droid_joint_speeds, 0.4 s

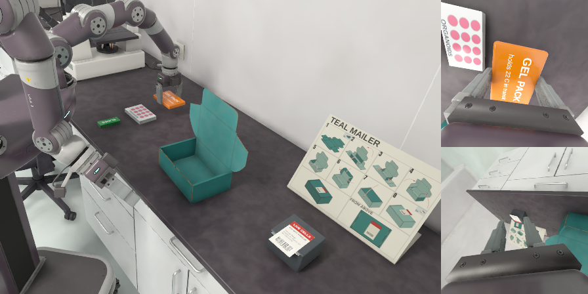R joints 3 7 39 131 0 -48 -45, 438 -203 233, 77 -3 -64, -42 72 -55, 39. L joints 57 65 8 66 0 41 -99, 341 615 75, 0 -1 -100, 67 74 0, 90. Torso joints 781. Base. Camera 660 -811 838, -3 82 -57, 99 11 10

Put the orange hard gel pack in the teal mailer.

[-0.01, 0.00, 0.00, 0.00, 0.01, 0.00, 0.00, 0.59, -0.28, -0.70, 0.37, 0.88, 0.00, -0.56, 0.21, 0.06, 0.000, 0.000, 0.000, 0.000]
